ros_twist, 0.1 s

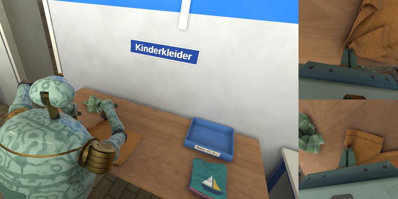R 607 149 826, 32 36 -88, -11 -91 -41, 2. L 337 193 829, -15 -18 -97, 3 -98 17, 3. Base. Camera -255 -582 1665, 79 34 -51, 43 -90 6

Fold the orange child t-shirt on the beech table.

right_twist: {linear: {x: 0.010, y: 0.014, z: 0.007}, angular: {x: 0.00, y: 0.00, z: 0.00}}
right_gripper: {position: 0.028}
left_twist: {linear: {x: 0.001, y: 0.007, z: 0.003}, angular: {x: 0.00, y: 0.00, z: 0.00}}
left_gripper: {position: 0.031}
cmd_vel: {linear: {x: 0.000, y: 0.000}, angular: {z: 0.00}}
